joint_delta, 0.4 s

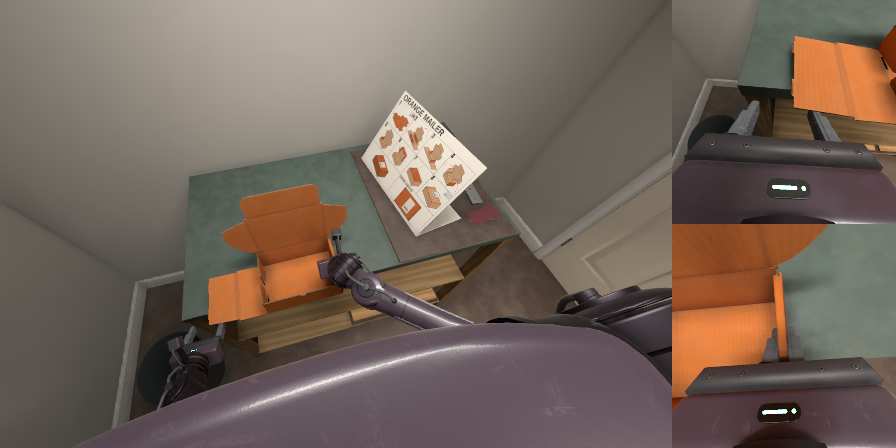R joints -1 23 -44 95 15 -56 36, 464 -110 40, 53 -1 -85, -1 -100 0, 9. L joints 16 54 -98 88 51 -26 67, 384 285 0, 81 -1 -59, -1 -100 0, 70. Torso joints 942. Base. Head -16 56. Camera 123 -19 781, 53 -15 -83, -27 -96 0

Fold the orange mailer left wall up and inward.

R497500505501493503500496 L564649524723360463455500 B500500500
